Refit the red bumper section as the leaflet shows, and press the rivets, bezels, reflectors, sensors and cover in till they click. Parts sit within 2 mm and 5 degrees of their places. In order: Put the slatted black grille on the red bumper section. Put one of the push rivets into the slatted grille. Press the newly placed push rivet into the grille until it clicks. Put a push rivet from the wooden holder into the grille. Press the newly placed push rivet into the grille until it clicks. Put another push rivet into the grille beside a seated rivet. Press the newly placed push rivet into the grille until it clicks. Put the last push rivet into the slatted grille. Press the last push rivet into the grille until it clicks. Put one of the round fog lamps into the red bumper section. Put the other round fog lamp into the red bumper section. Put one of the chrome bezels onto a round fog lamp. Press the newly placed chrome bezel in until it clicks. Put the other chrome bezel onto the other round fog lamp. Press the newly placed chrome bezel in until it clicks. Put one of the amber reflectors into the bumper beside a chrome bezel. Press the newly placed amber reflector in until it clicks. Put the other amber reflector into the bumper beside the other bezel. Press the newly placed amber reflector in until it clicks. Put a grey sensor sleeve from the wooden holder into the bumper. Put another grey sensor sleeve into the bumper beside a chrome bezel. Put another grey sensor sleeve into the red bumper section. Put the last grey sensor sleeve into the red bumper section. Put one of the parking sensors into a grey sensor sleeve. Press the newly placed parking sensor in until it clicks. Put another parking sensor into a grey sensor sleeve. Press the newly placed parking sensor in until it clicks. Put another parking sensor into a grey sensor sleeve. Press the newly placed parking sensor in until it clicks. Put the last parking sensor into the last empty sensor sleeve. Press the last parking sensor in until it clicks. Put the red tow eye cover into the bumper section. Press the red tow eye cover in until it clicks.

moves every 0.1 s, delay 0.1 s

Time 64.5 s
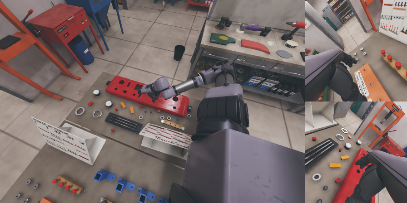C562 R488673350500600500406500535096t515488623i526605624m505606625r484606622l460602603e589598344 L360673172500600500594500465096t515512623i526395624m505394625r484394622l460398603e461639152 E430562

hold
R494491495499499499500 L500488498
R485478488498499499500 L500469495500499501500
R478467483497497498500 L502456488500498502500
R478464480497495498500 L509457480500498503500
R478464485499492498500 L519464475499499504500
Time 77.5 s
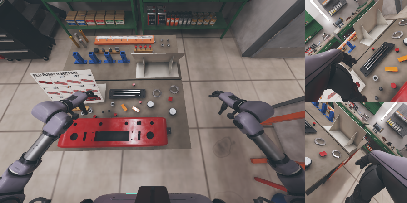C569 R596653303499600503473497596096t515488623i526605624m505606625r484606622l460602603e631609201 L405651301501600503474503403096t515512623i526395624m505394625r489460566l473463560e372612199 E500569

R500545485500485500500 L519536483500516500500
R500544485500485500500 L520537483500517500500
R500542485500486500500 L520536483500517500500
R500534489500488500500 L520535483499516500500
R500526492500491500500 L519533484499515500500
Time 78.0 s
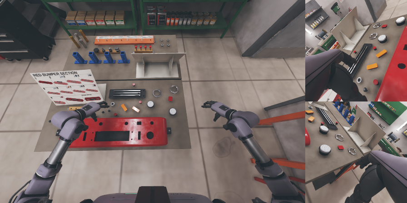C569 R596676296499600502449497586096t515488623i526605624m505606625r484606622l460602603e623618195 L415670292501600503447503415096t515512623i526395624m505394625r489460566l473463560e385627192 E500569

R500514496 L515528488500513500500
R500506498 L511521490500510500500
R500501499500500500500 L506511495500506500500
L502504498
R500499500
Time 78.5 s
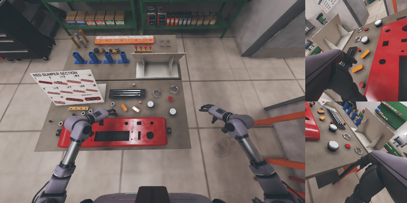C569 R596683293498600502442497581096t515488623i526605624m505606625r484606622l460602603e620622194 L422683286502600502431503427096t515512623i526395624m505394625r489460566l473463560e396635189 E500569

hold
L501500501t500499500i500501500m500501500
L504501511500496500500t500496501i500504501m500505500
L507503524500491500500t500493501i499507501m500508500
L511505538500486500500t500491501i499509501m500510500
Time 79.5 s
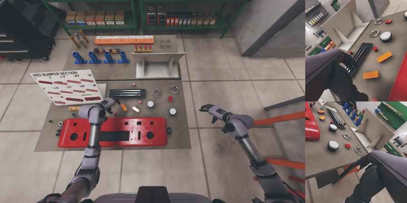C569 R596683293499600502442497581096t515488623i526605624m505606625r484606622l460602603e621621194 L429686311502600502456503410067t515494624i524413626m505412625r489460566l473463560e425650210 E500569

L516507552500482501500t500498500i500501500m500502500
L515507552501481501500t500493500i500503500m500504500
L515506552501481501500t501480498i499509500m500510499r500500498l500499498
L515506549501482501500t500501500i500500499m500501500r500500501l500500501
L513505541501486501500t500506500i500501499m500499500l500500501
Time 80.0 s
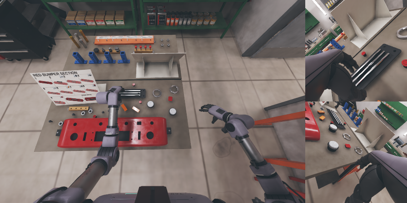C569 R596683293499600502442497581096t515488623i526605624m505606625r484606622l460602603e621622194 L437690337502600502487502401050t515483624i524417626m505418625r489460565l473462558e445647234 E500569

L510504532501489501500t499510501i500498500m500496501r500500501
L505502518501493501500m500498500
hold
hold
hold
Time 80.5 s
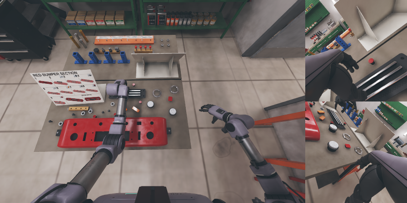C569 R596683293498600502442497581096t515488623i526605624m505606625r484606622l460602603e621621194 L441691351500600502503502400059t515490625i524416625m505416625r489460566l473462559e451641246 E500569

L499511500
L499522500
L499532499
L500533500500501500500
L500528500
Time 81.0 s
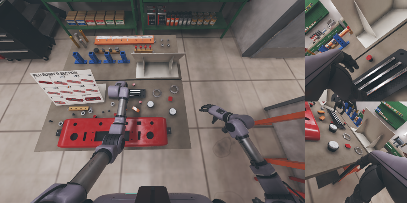C569 R596683293498600502442497581096t515488623i526605624m505606625r484606622l460602603e621621194 L441699351500600502503502400059t515490625i524416626m505416625r489460566l473462559e451641247 E500569

L500521500
L499516500
L500513499
L500506500
hold
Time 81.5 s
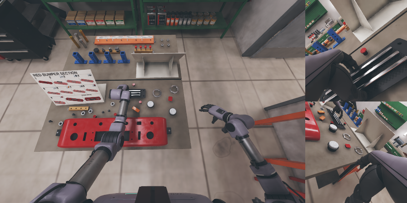C569 R596683293498600502442497581096t515488623i526605624m505606625r484606622l460602603e621621194 L441710351500600502502502400059t515490625i524416626m505416625r489460566l473462559e450639249 E500569

Lt500496500i500503500m500503500
Lt500492500i499507500m500507500
Lt500489500i499510500m500510500
Lt500489500i499510500m500511500
Lt501494500i500500499m500499500
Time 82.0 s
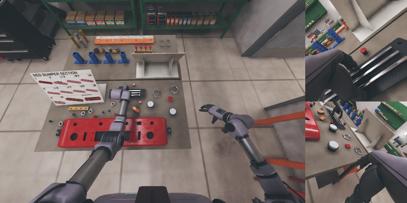C569 R596683293498600502442497581096t515488623i526605624m505606625r484606622l460602603e621621194 L441710351500600502502502400050t514487625i523422626m505422625r489460566l473462559e450639250 E500569

Lt501495499i500502499m500501499
Lt501489498i500505499m500504498r500500497l500500498
Lt501486498i499508499m500508498
Lr500500497l500500497
Lt501485498i499509499m500508498r500500497
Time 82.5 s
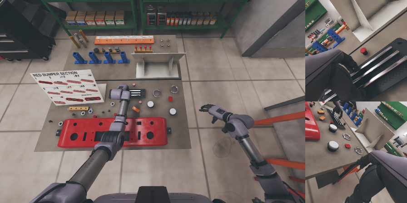C569 R596683293498600502442497581096t515488623i526605624m505606625r484606622l460602603e621621194 L441710351500600502502502400048t514486624i523423625m505423625r489460564l473462558e450639250 E500569

Ll500500498
Lr500500497l500500498
hold
L500498499r500499497l500499498
L500492499
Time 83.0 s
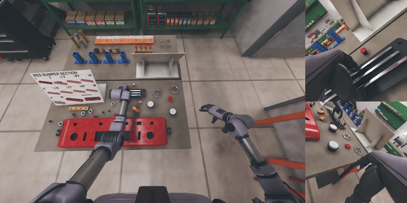C569 R596683293498600502442497581096t515488623i526605624m505606625r484606622l460602603e621621194 L441710351500600502502502400047t514486624i523424625m505424625r489460559l473462554e450639250 E500569

L500482500r500499498l500499498
L500472501
L500465501
L500463500t502485498r500499499l500499499
L500464501
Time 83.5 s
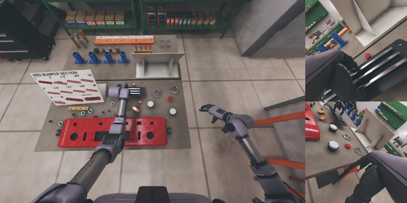C569 R596683293498600502442497581096t515488623i526605624m505606625r484606622l460602603e621621194 L441699351500600503502503400047t514486624i523424625m505424625r488458557l473461552e450641247 E500569

L500472501
L500483500
L500492500
hold
hold
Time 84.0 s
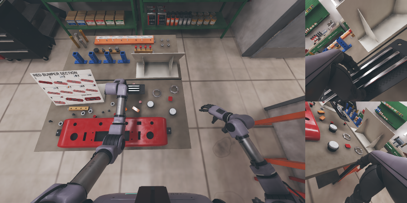C569 R596683293498600502442497581096t515488623i526605624m505606625r484606622l460602603e621621194 L441689351500600503502503400047t515486624i523424625m505424625r488457556l472460551e451641246 E500569

L497499486
L494499470
L491501454
L490500450
L489499447
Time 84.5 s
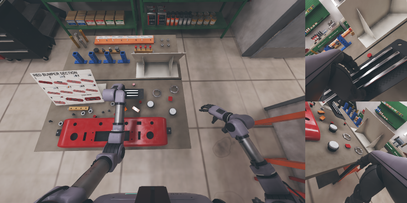C569 R596683293498600502442497581096t515488623i526605624m505606625r484606622l460602603e621621194 L438689338500600503502503400047t515486624i523424625m505424625r488457556l472460551e451646236 E500569

L489500445
L489500444
L489500445
L489500444
L489500445
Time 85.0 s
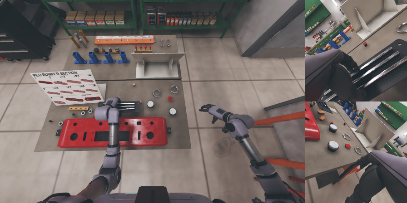C569 R596683293498600502442497581096t515488623i526605624m505606625r484606622l460602603e621621194 L433688309500600503502503400047t515486624i523424625m505424625r488457556l472460551e447652208 E500569

L489500444
L489500446
L489500445t500485498m500507499
L489500445
L489500445
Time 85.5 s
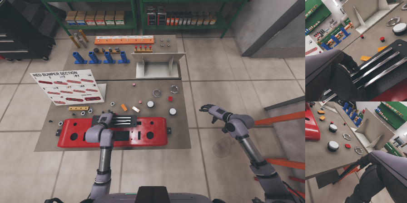C569 R597683293498600502442497581096t515488623i526605624m505606625r484606622l460602603e621621194 L428688281500600503502503400047t514486624i523424625m505424625r488457556l472460551e440648179 E500569

L489499448
L492500457
L494500469500500501500
L497500484
hold
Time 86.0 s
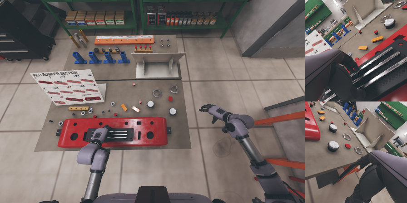C569 R597683293498600502442497581096t515488623i526605624m505606625r484606622l460602603e621621194 L424688259499600503502503400047t514486624i523424625m505424625r488457556l472460551e429634154 E500569

hold
L500499501
L500501500
L499511500500500499500
L499521501t502485498
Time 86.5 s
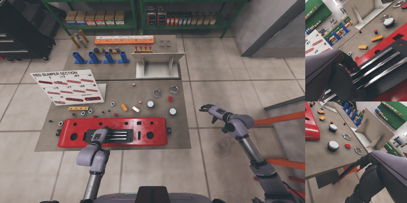C569 R596683293498600502442497581096t515488623i526605624m505606625r484606622l460602603e621621194 L424689259499600503502503400047t514486624i523424625m505424625r488457556l472460551e429633153 E500569

L499522500
L500518500
L500514500
L500513500t502488499i500506499m500506498
L500507500t500496500i500502500m500502500
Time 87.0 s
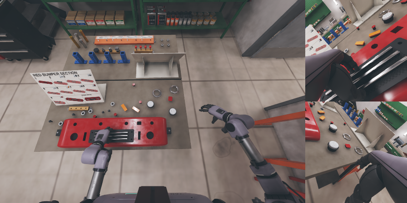C569 R596683293498600502442497581096t515488623i526605624m505606625r484606622l460602603e621621194 L423699259500600503502503400047t514486624i523424625m505424625r488457556l472460551e430635154 E500569

Lt499500500i500499500m500499500
Lt499500500
L500500500t500501500i500499500m500499500
Li500499500m500499500
Lt500502500i500497500m500497500
Lt500502500
hold
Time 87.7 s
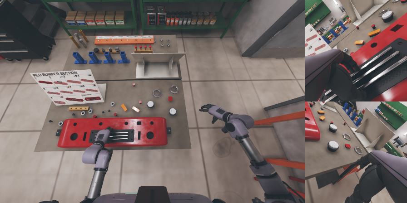C569 R596683293498600502442497581096t515488623i526605624m505606625r484606622l460602603e621621194 L423700259500600503502503400054t514489624i523421625m505420626r488457556l472460551e431635155 E500569

Lt501499500i500499500m500499500r500502505l500501504
Lt501498500i500499500r500501505
L500498500i500502500m500502500r500502509l501502507
L499487503t500495500i499506500m500506500
L497476509500502500500t500492500i499509500m500509500
L492479525500508500500t500499500i500505500m500506500
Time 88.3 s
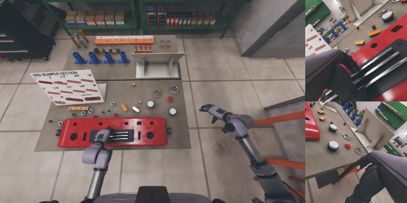C569 R597683293498600502442497581096t515488623i526605624m505606625r484606622l460602603e621621194 L423698259500600503502503400052t515488625i523422625m505422626r489460565l473463558e430635155 E500569

L487489540500515500500t500503500i500505500m500505500
L484496551500518500500t501491499i500504499m500504499r500500499
L483499553500519500500t500498500i500501500m500502500r500499500
L483500553500519500500t500496500i500501500r500500501
L482500554500519500500t500497500r500500501
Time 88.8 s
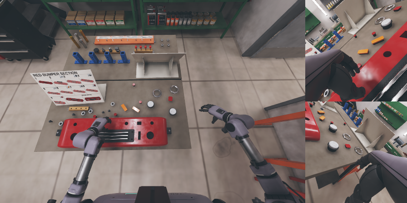C569 R596683293498600502442497581096t515488623i526605624m505606625r484606622l460602603e621621194 L417693279501600503478503402035t515480624i523430625m505431625r489460565l473463559e410639173 E500569

L483499554500518500500t501490499i500504500m500504499r500500499
L485499551500517499500t501479496i499510498m500509497r500500497l500500498
L488499542500514499500t500499500i500499500m500499500r500501500l500500501
L490499530500511500500r500500501l500500501
L495500516
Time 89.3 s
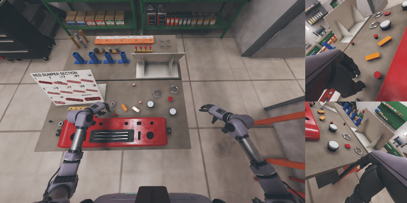C569 R596683293499600502442497581096t515488623i526605624m505606625r484606622l460602603e621621194 L409692305502600502449503414016t516467623i522436624m505436624r489460565l473463558e402641204 E500569

hold
hold
hold
hold
hold
L498510500
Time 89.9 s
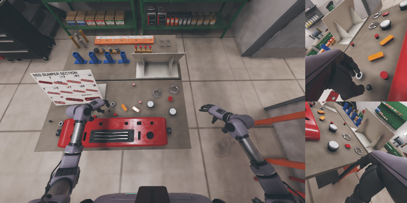C569 R596683293498600502442497581096t515488623i526605624m505606625r484606622l460602603e621621194 L407692309502600502445502417031t515476624i523430625m505430625r489460566l473463560e402641209 E500569

L497521501501500500500
L498531502
L499533501
L500528500
L500522500500500501500
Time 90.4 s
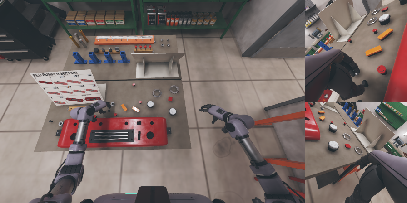C569 R596683293498600502442497581096t515488623i526605624m505606625r484606622l460602603e621621194 L406703309502600502445503417031t515476624i523430625m505430625r489460566l473463560e406643211 E500569

L500516500
L500511500
L500506500
hold
hold
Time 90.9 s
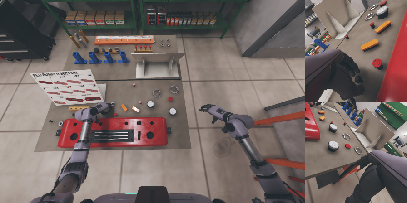C569 R596683293498600502442497581096t515488623i526605624m505606625r484606622l460602603e621621194 L406711309501600502445503417031t515476624i523430625m505430625r489460566l473463560e409644213 E500569

Lt500498500i500501500m500502500
Lt500495500i500504500m500505500
Li500505500m500505500
Lt500496500i500505500m500505500
Lt500497500i500505500m500505500
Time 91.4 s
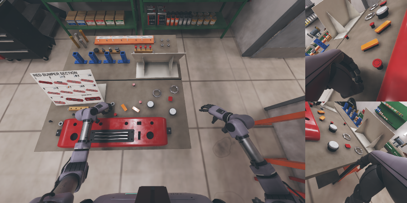C569 R596683293498600502442497581096t515488623i526605624m505606625r484606622l460602603e621621194 L406711309501600502445503417022t515471624i522435625m505435625r489460566l473463560e409644213 E500569

Lt500497500i500505500m500505500
Lt500497500i500505500m500505500
Lt500496500i500505500m500505500
Lt500499500i500501500m500501500
Lt500497499m500500499r500500499l500500499
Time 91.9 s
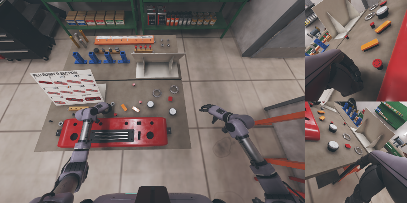C569 R596683293498600502442497581096t515488623i526605624m505606625r484606622l460602603e621621194 L406711309501600502445503417013t515469625i522441626m505441626r489460566l473463560e409644213 E500569

L499499500i500500499r500500498l500500498
L499494500m500501499r500500497
L500486500l500499498
L500477500
L500471500
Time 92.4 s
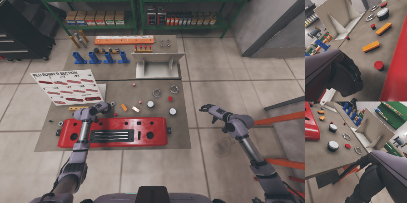C569 R596683293498600502442497581096t515488623i526605624m505606625r484606622l460602603e621621194 L406707309501600502445503417014t515469624i522439625m505440625r489460563l473462557e408644213 E500569

L500467500
L500466500
L500470500
L499477500
L500489499
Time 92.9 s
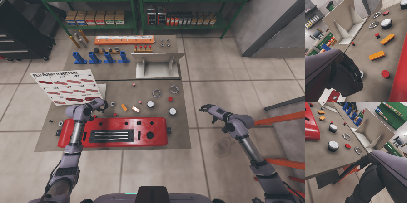C569 R596683293498600502442497581096t515488623i526605624m505606625r484606622l460602603e621621194 L406692309501600503445503417014t515469624i522439625m505440625r489460563l473462557e402641209 E500569

L500496500
hold
hold
L510500490500503500500
L520500479500506500500
L529501468500508500500
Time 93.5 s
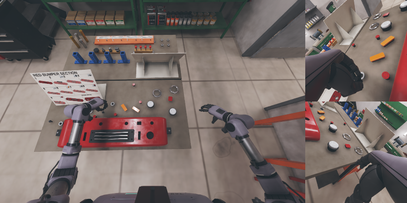C569 R596683293498600502442497581096t515488623i526605624m505606625r484606622l460602603e621621194 L407689308501600502444503417014t515469624i522439625m505440625r489460563l473462557e400640208 E500569

L533501464500509499500
L536500462500510499500
L537500461500511499500
L537500461500511500500
L537500461499510500500
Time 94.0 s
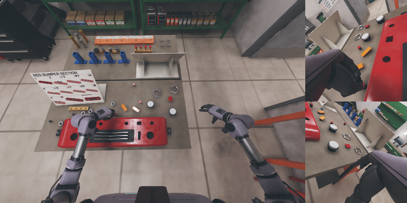C569 R596683293498600502442497581096t515488623i526605624m505606625r484606622l460602603e621621194 L425690290502600503431503428014t515469624i522439625m505440625r489460563l473462557e406642192 E500569

L538500461499510500500
L538500461499511499500
L537501461499511499500
L536501461500510500500
L537500461500510500500
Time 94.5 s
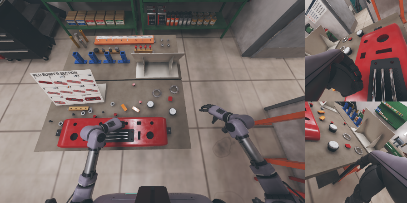C569 R596683293498600502442497581096t515488623i526605624m505606625r484606622l460602603e621621194 L444690270502600502419503442014t515469624i522439625m505440625r489460563l473462557e424645177 E500569

L535500463499510500500
L528500470499508499500
L521500479499506499500
L511500489
L504500496
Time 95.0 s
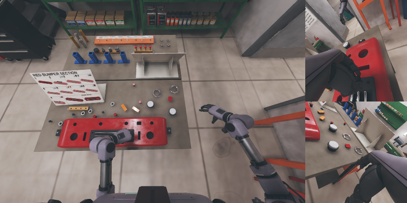C569 R596683293498600502442497581096t515488623i526605624m505606625r484606622l460602603e621621194 L460690253503600502411503454014t515469624i522439625m505440625r489460563l473462557e450643166 E500569

hold
hold
L501511501
L501521501500500501500
L501522500
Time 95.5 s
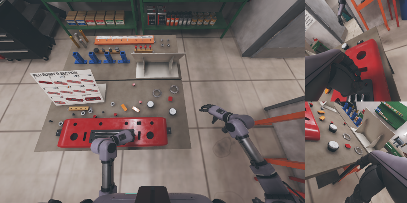C569 R596683293498600502442497581096t515488623i526605624m505606625r484606622l460602603e621621194 L461691252503600501411503455014t515469624i522439625m505440625r489460563l473462557e452642166 E500569

L500516500
L500514500
L500512500t500498500
L500507500t500499500m500501500
Lt500501500i500499500m500499500
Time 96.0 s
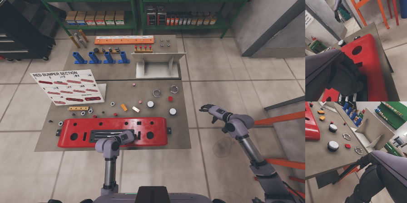C569 R596683293498600502442497581096t515488623i526605624m505606625r484606622l460602603e621621194 L461700252502600501411502455014t515469624i522439625m505440625r489460563l473462557e452643166 E500569

L500500500
L500499500t500502500i500499500m500499500
L500493500t500502500i500499500m500499500
L499487500t500498500i500501500m500502500r500500503l500501503
L499489500t500495500i500504500m500504500
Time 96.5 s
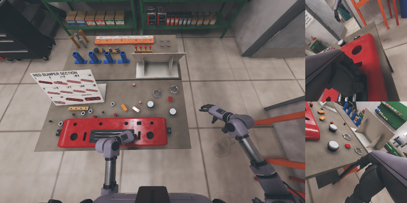C569 R596683293498600502442497581096t515488623i526605624m505606625r484606622l460602603e621621194 L461699252502600501411502455017t515470624i522438625m505439625r489460563l473462557e452643166 E500569

L500494500m500503500
Lt500499500i500501500
L500500500t500498499i500501499m500502499r500500499l500500499
L500503500t499499500i500501500m500502500r500500501l500499500
L500506500t499496500i500504500m500505500r500500501
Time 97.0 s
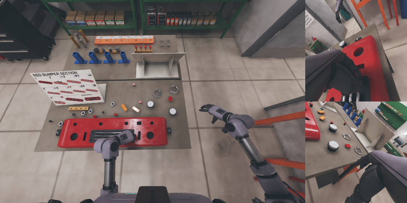C569 R596683293498600502442497581096t515488623i526605624m505606625r484606622l460602603e621621194 L461696252502600501411502455009t516466624i521441625m505443625r489460565l473463559e452643166 E500569

L500509500
L500511500t500496500i500505500m500505500
L500508500t500496500i500504500m500501500l500501500
Lt501498499i500500499m500501499r500500499
Li500500499r500500498l500500498
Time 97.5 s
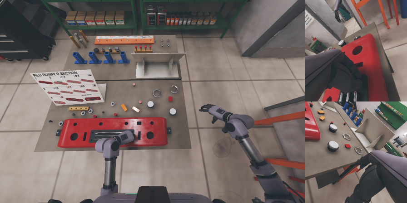C569 R599682295498600502442497582096t515488623i526605624m505606625r484606622l460602603e623621196 L464699256502600501410503456001t515463625i521446626m505448626r489460566l473462560e454642169 E500569

Lr500500497
L500503499t500498500l500500498
L500495499
L500487499
L500482500r500500499
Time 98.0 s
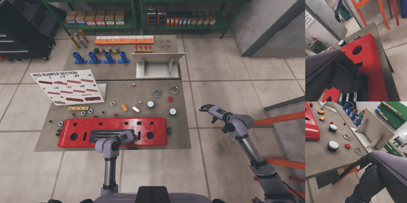C569 R596683293498600502442497581096t515488623i526605624m505606625r484606622l460602603e621621194 L461699253502600501411502455002t515462624i521445625m505447625r489460563l473462557e452643166 E500569

L500482500m500501500l500499499
L500489500i500501500
Lt500499500
Lm500501500
hold
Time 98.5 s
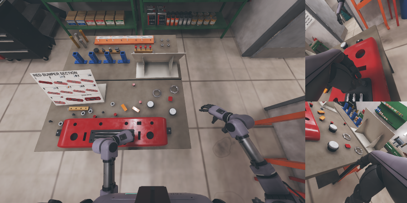C569 R596683293498600502442497581096t515488623i526605624m505606625r484606622l460602603e621621194 L461692252502600501411502455000t515460624i521446625m505449625r489460562l473462556e453642166 E500569

Li500501500m500501500 B500501500
Lt500499500 B500508500
B499520500
Lm500501500 B499535500
Li500501500 B498547500
B498557500
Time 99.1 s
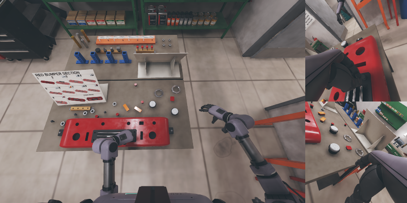C568 R590685298498600502443497582096t515488623i526605624m505606625r484606622l460602603e612624198 L454695259502600501410502457000t515460624i521447625m505450625r489460562l473462556e444645173 E500569

Lt500498500 B498563500
Li500501500 B498566500
Lt500498499 B498562500
Lt500498499i500502500 B498558500
Lt500498499 B498548500
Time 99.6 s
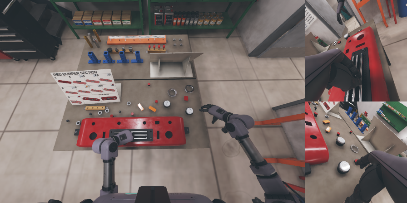C569 R594681290498600502443497582096t515488623i526605624m505606625r484606622l460602603e617620190 L458691250502600501410502456000t515459624i521447625m505450625r489460562l473462556e450641163 E500569

B499536500
B499522500
hold
hold
hold
